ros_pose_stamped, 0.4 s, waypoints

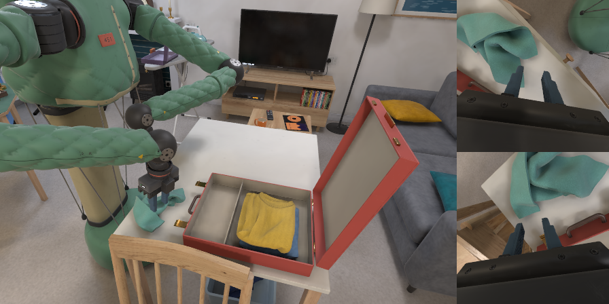R 505 -438 98, -12 -3 -99, 36 93 -7, 34. L 407 -298 88, 9 -8 -99, -47 88 -11, 34. Base. Camera 815 -924 668, -17 81 -57, 97 23 3
right_pose: {position: {x: 0.5051, y: -0.4384, z: 0.0984}, orientation: {x: -0.185, y: -0.981, z: 0.027, w: 0.057}}
right_gripper: {position: 0.0339}
left_pose: {position: {x: 0.4071, y: -0.2983, z: 0.0875}, orientation: {x: -0.243, y: 0.968, z: -0.050, w: 0.034}}
left_gripper: {position: 0.0343}
base: {forward: 0.0000, left: 0.0000, turn_left: 0.000}

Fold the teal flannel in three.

right_pose: {position: {x: 0.4951, y: -0.4357, z: 0.0595}, orientation: {x: -0.003, y: -0.998, z: 0.026, w: 0.054}}
left_pose: {position: {x: 0.3980, y: -0.3167, z: 0.0509}, orientation: {x: -0.085, y: 0.994, z: -0.041, w: 0.046}}
